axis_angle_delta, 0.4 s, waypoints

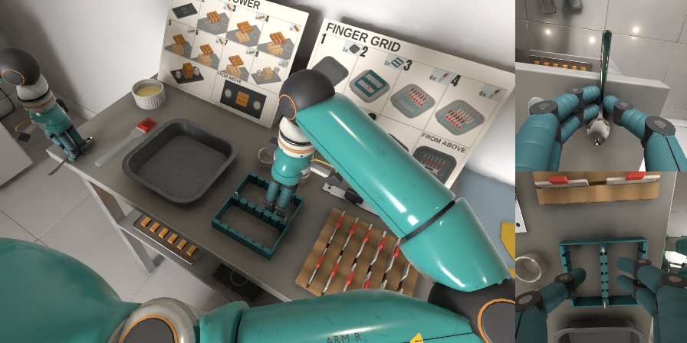R 400 -304 113, 0 1 -100, -97 24 0, 33, tips 0 -26 146, 12 24 147, -12 24 147. L 432 242 17, 0 0 -100, 17 99 0, 2, tips 0 10 146, 12 -9 147, -12 -9 147. Camera 68 -328 594, 61 15 -78, 29 -96 4

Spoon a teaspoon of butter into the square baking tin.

right position: 0.0 0.0 0.0; gripper: 3.3; thumb: 0.0 0.0 0.0; index: 0.0 0.0 0.0; middle: 0.0 0.0 0.0
left position: 0.0 0.0 0.2; rotation: 0.08 1.00 0.00 0.2; gripper: 1.3; thumb: 0.0 0.6 0.0; index: 0.0 -0.6 0.0; middle: 0.0 -0.6 0.0
